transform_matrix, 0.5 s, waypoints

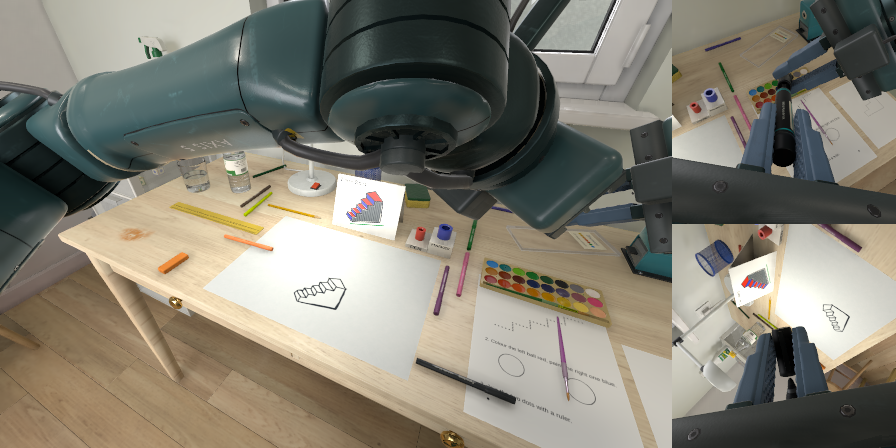R 395 -255 269, 66 39 -64, -70 1 -71, 16. L 344 -173 326, 50 -70 -51, -86 -46 -22, 15. Base. Camera 117 0 441, 82 0 -57, 0 -100 0
right matrix: 0.268 -0.703 0.658 0.395 -0.921 0.014 0.389 -0.255 -0.283 -0.711 -0.644 0.269; gripper: 0.016
left matrix: 0.081 -0.861 0.502 0.344 -0.548 -0.459 -0.699 -0.173 0.832 -0.219 -0.509 0.326; gripper: 0.015
base: 0.000 0.000 0.000

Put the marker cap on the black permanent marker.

right gripper: 0.000
left matrix: 0.082 -0.861 0.502 0.358 -0.548 -0.459 -0.699 -0.195 0.833 -0.218 -0.509 0.310; gripper: 0.000
